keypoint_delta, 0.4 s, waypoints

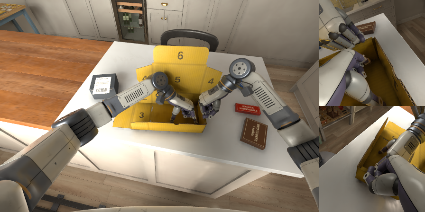R 205 527 357, 12 96 -26, -99 13 1, 0, tips 36 68 97, 21 42 63, 5 40 64, -10 38 59, -22 38 55. L 112 571 358, 10 94 -33, -99 12 5, 67, tips 13 11 123, 15 -99 126, 6 -43 74, -10 -41 66, -21 -39 60. Base. Head 0 52. Camera 593, 0 79 62, 100 0 0

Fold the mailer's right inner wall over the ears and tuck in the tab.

R499499502506497496506499496t493495511i500500500m500500500r500500500l500499500 L490509503531498496485498500t502490502i500504501m500500498r500500497l500500498 B500501500
